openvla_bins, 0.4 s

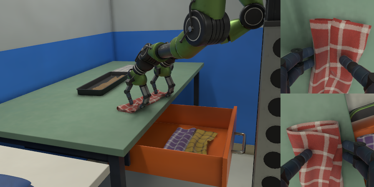R 109 -5 1361, 1 95 32, 81 18 -56, 52, tips 0 -35 146, 12 34 146, -12 34 147. L -14 42 1202, -1 95 32, -84 -19 52, 43, tips 0 30 145, 12 -31 146, -12 -30 146. Base. Camera 1204, -5 -96 -28

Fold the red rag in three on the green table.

128 128 128 128 128 128 107 128 128 128 128 128 128 128 128 128 125 120 136 123 128 122 63 128 125 127 128 131 128 128 130 128 128 128 128
